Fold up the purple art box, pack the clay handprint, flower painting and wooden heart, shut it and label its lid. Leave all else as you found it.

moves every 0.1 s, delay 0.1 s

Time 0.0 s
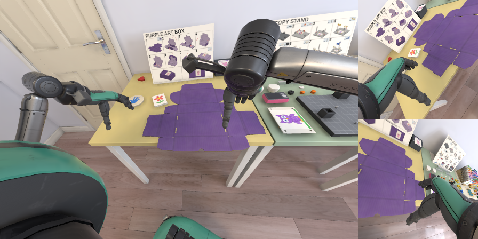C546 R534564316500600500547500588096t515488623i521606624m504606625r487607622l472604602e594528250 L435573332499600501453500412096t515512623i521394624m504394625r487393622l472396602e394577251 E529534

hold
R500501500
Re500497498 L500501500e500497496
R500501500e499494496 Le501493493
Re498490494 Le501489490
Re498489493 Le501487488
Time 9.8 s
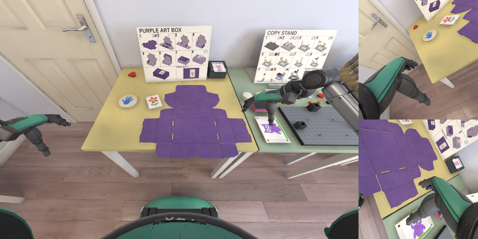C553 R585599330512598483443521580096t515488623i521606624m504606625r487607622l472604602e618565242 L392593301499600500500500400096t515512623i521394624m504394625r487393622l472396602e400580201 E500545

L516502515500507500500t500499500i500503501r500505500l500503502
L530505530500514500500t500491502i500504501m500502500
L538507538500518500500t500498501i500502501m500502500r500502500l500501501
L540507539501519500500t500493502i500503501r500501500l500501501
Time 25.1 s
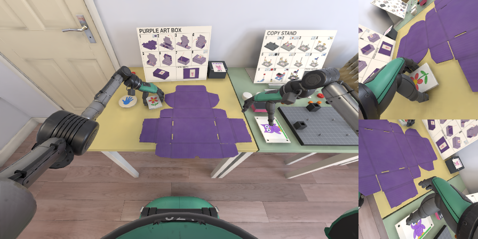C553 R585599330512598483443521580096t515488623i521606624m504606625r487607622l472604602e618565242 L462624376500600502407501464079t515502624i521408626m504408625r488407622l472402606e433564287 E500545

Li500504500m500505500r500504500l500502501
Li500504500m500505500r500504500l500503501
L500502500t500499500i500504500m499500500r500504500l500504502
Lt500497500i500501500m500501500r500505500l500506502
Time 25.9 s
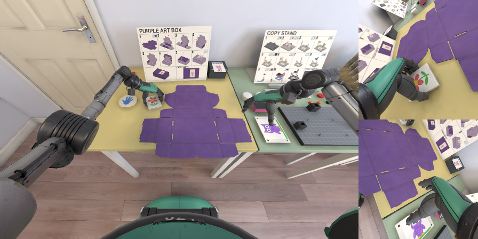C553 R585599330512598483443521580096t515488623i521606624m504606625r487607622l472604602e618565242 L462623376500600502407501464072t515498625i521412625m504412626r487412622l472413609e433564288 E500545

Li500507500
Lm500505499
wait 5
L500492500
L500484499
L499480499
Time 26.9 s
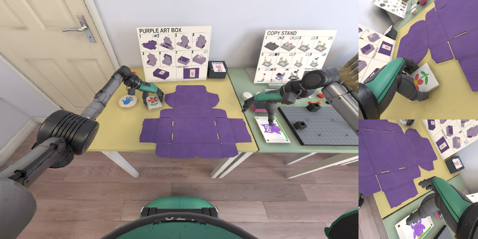C553 R585599330512598483443521580096t515488623i521606624m504606625r487607622l472604602e618565242 L462621376500600502407501464071t515498624i521412625m504412625r487412622l472415609e432564287 E500545

L499481499
L500487500
hold
hold
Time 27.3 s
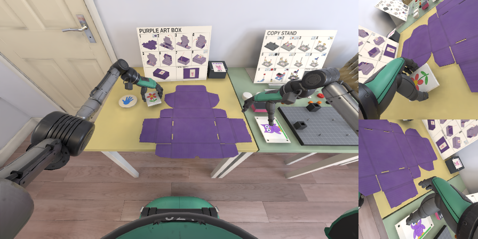C553 R585599330512598483443521580096t515488623i521606624m504606625r487607622l472604602e618565242 L462615376500600502407501464071t515498624i521412625m504412625r487412622l472415609e430564287 E500545

hold
L483498486500501500500
L466497471500502500500
R499499499 L456497463500503499500t499485500
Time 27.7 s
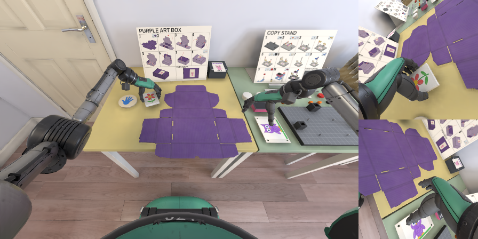C553 R585599330512598483443521580096t515488623i521606624m504606625r487607622l472604602e618565242 L455615370500600502406501465071t515498624i521412625m504412625r487412622l472414609e423569281 E500545

L456497464500503499500
L457498464499503500500
L458499464499503500500
L458502465499503500500
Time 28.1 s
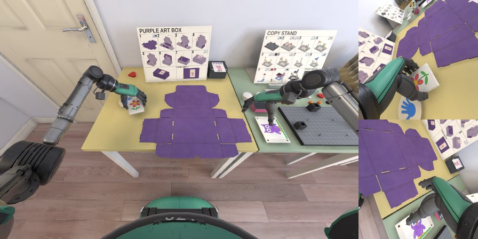C553 R585599330512598483443521580096t515488623i521606624m504606625r487607622l472604602e618565242 L438614355500600503405501469071t515498624i521412625m504412625r487412622l472414609e409574268 E500545

L457506465499503500500
L457507464499503500500
L459507465500503499500
L464509470500503499500
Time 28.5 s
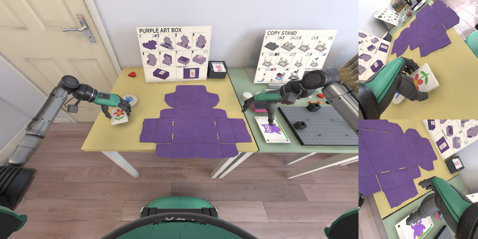C553 R585599330512598483443521580096t515488623i521606624m504606625r487607622l472604602e618565242 L420616341501600503404502473071t515498624i521412625m504412625r487412622l472414609e398575254 E500545

L471512476499502500500
L484516486
L494519495
L500513500
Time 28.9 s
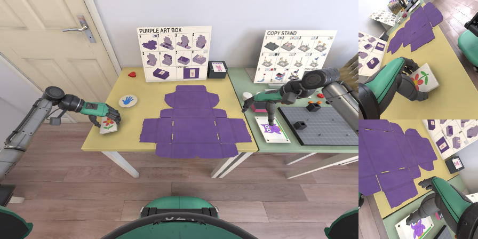C553 R585599330512598483443521580096t515488623i521606624m504606625r487607622l472604602e618565242 L412622334501600502403502475071t515498624i521412625m504412625r487412622l472414609e395575248 E500545

hold
L500503500t500484500
hold
L500500500500500500500
hold
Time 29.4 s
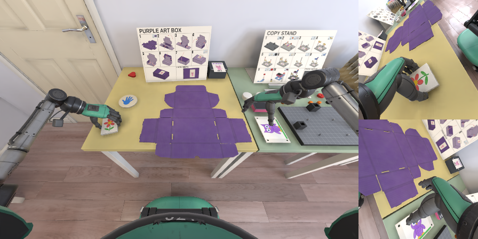C553 R585599330512598483443521580096t515488623i521606624m504606625r487607622l472604602e618565242 L412623334500600502403501475071t515498624i521412625m504412625r487412622l472414609e395575249 E500545

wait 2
Lt500487500i500506500m500504500
Lt500495500i500503500m500502500r500501500
Lt500501500i500499500m500499500r500499500
Lt500501500i500499500m500499500l500499500
Lt500501500i500498500m500498500r500498500l500497500
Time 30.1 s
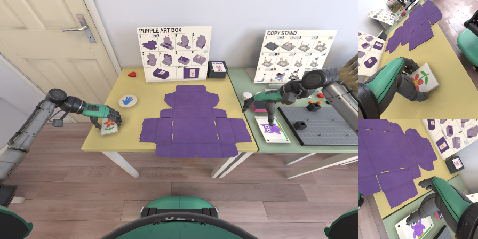C553 R585599330512598483443521580096t515488623i521606624m504606625r487607622l472604602e618565242 L412623334500600502403501475073t515499624i521411625m504411625r487411622l472414609e395575248 E500545

Lt500502500i500498500m500497500r500497500l501499500
Lt500504500i500495500m500495500r500494500l501498500
Lt500508500i500489500m500489500r500490500l500489496
Lt500507500i500491500r500490500
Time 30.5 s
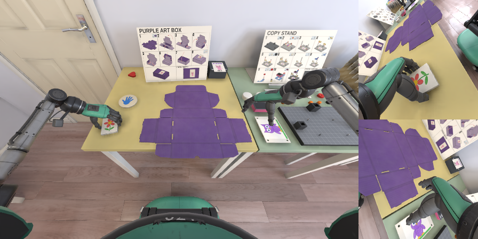C553 R585599330512598483443521580096t515488623i521606624m504606625r487607622l472604602e618565242 L412623334500600502403501475081t515503624i521407625m504407625r487407622l473411609e395575248 E500545

Ll499490496
Lt500501500i500499500l500495498
hold
hold
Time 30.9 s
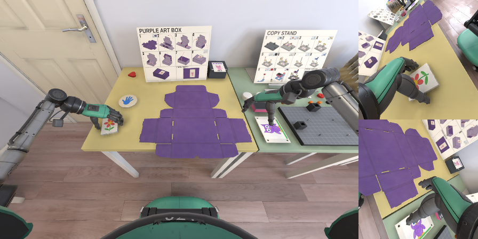C553 R585599330512598483443521580096t515488623i521606624m504606625r487607622l472604602e618565242 L412623334500600502403501475095t515509624i521399625m504399625r487398622l472399604e395575248 E500545

hold
L500487500500501499500
L501476501500500500500
L510476500499496501500t500499500
L521484498498491502500
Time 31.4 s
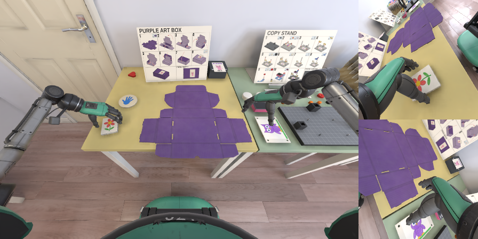C553 R585599330512598483443521580096t515488623i521606624m504606625r487607622l472604602e618565242 L413617334500600502403501474095t515509624i521399625m504399625r487398622l472399604e394574248 E500545

L530491497497486503500
L534493498497484504500
L536495497496483504500
L536495497496483504500
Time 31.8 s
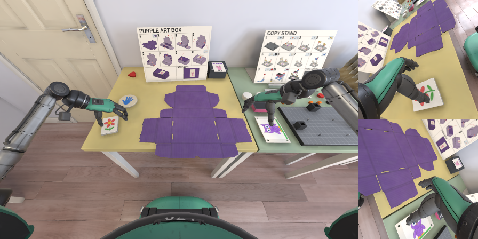C553 R585599330512598483443521580096t515488623i521606624m504606625r487607622l472604602e618565242 L425613334495600497410495456094t515508624i521399625m504399625r487398622l472399604e394576246 E500545

L536496497497483504500
L536496498497483504500
L536495498497483504500
L536495498496483504500
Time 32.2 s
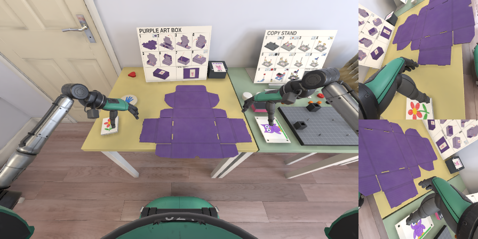C553 R585599330512598483443521580096t515488623i521606624m504606625r487607622l472604602e618565242 L441611332491599491425487436094t515508624i521399625m504399625r487398622l472399604e398578248 E500545

L536495498496482504500
L533495498497483503500
L521497498499490502500
hold
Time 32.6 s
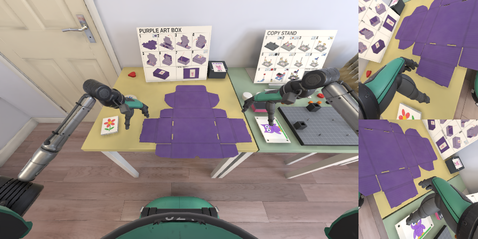C553 R585599330512598483443521580096t515488623i521606624m504606625r487607622l472604602e618565242 L453610331489598484441480421094t515508624i521399625m504399625r487398622l472399604e403581252 E500545

hold
L499499500
hold
Lt517496501i500492497m500497500
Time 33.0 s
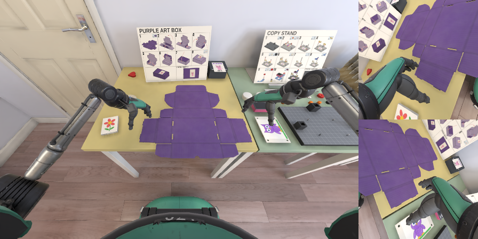C553 R585599330512598483443521580096t515488623i521606624m504606625r487607622l472604602e618565242 L455609331488598484444480420094t515508624i521399625m504399625r487398622l472399604e404582253 E500545

L500500500t545465497i502481492m500486498r499492498l499498499
Lt559435480i504466480m500467491r498479493l495492495
Lt541413460i505469479m500456481r497470487l492486490
Lt502418454m501468483r496466478l490481483
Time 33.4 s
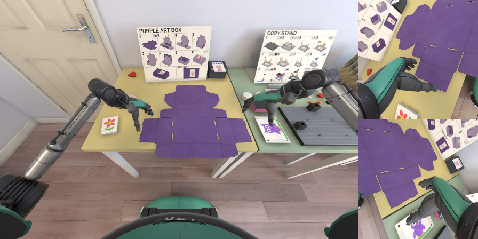C553 R585599330512598483443521580096t515488623i521606624m504606625r487607622l472604602e618565242 L455609331488598484444480420077t569466616i524373613m504376621r486384618l470395602e404582253 E500545

Lt483447468m501480485l492486487
Lt480475486m500492492r498488489
Lt487492497i500499499r499496496l498497496
Lt493496498i500499499m500498498
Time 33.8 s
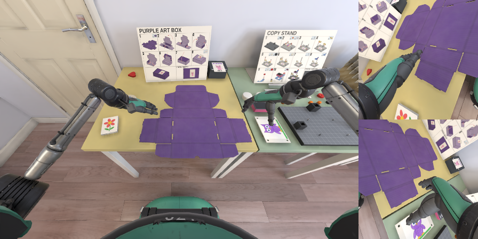C553 R585599330512598483443521580096t515488623i521606624m504606625r487607622l472604602e618565242 L455609331488598484444480420030t561399576i526360602m504348603r483356598l460378587e404582253 E500545

Rt517509502i501507497m500503500r500501500 Ll500500499
Rt548539497i502520490m500516497r499508497l499502499 Lt499499499i500499499l500501501
Rt560569479i504529482m500529491r498521491l496506496 Ll500498497
Rt540589459i505532475m500538481r496526486l492512490 Li500499499
